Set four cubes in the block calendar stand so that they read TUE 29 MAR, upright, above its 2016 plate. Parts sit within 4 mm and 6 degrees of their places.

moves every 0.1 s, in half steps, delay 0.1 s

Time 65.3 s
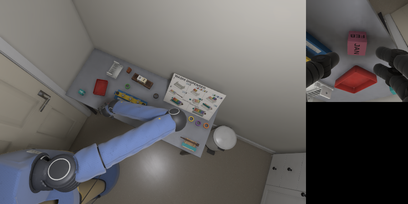C573 R418873355482591538410500457056t500460676i515538678m485539678e531743300

R495530509e490512513
R492544514
R491548515i500499500
R490544513t500503500i500497500m500497500
R494534510i500496500
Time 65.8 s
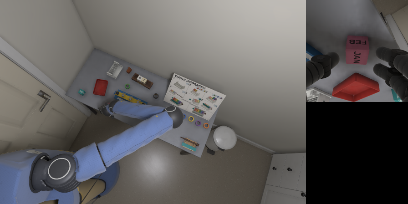C573 R416883359482591538410500457056t500460676i515538678m485539678e527747304

R495522504
R496510500t500509498i500492498m500493498
R497502501t500502500i500498500m500498500
Rt500507499i500494499m500494499
Rt500497501i500503501m500501501
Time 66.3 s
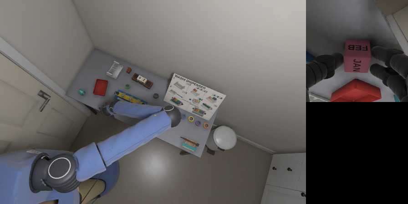C573 R416888360482591538410500457043t500467676i515532678m485533677e525751306

Rt500502501i500497501m500497501
Rt500503501i500496501m500496501
Ri500495500
Rt500505500i500494500m500494500
Rt500504499i500496499m500497499
Rt500510496i500491497m500492497
Rt500516494i500487495m500488496
hold
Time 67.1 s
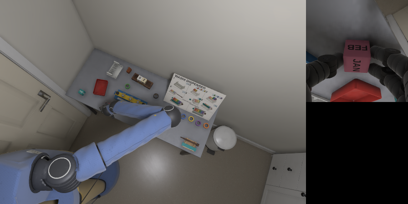C573 R416888360482591538410500457036t500470677i515528679m485528678e525751306

Rt500517495i500487496m500488497
Rm500487496
hold
R499494497
R498478499
R498458499e508472498
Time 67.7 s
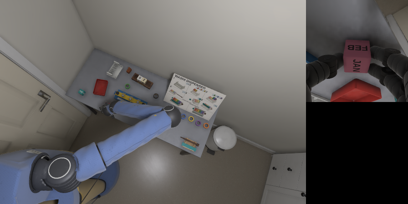C573 R416887360482591538410500457034t500471676i515528678m485528678e525751306

R498436499500502500500
R499424497498504499500
R510424495493514500500
R524434496489528503500
R539452498483548504500e508462503
